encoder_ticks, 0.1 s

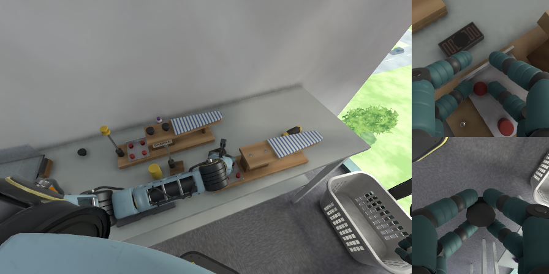R joints -23 69 22 129 73 -101 57, 336 -374 997, -1 0 -100, 88 -48 -1, 4, tips 19 -10 130, 19 10 130, -19 14 130, -19 -11 130. L joints 9 24 -48 111 -14 -76 151, 477 112 869, 67 8 -74, 12 -99 0, 16, tips 19 16 131, 19 -16 131, -19 -16 131, -19 16 131. Torso joints 776. Base. Head 23 52. Camera 122 28 1470, 57 24 -79, 39 -92 0
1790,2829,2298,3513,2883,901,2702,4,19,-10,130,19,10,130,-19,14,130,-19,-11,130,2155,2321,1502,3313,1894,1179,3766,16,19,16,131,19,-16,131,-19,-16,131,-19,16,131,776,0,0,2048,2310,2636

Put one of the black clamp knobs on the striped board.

1790,2829,2298,3513,2883,900,2702,0,18,-7,128,20,0,126,-18,13,129,-19,-4,127,2155,2321,1501,3312,1893,1180,3767,8,19,10,131,19,-10,131,-19,-11,131,-19,11,131,776,0,0,2048,2310,2636
